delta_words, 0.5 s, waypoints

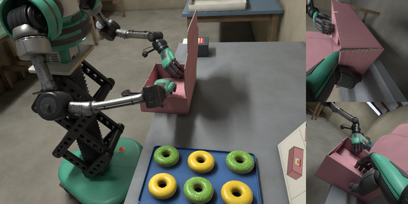R -18 576 863, 11 90 43, 22 -44 87, 45, tips 15 18 124, 22 77 125, 4 78 125, -12 77 121, -28 79 109. L 62 622 1127, 63 77 -7, 15 -3 99, 6, tips 14 -37 123, 21 -57 124, 4 -59 124, -13 -60 121, -27 -59 109. Base. Camera 1442, -6 56 82, 99 10 0

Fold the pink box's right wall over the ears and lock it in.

R right 5 down 16 away 2 tipnear 22 tipleft 6 close 1t500500500i499499500m500498501r499500500l500500499 L down 9 away 2 tipnear 1 tipright 1 close 6t502491497i499503499m500500500r500500500l500500500 B500500500
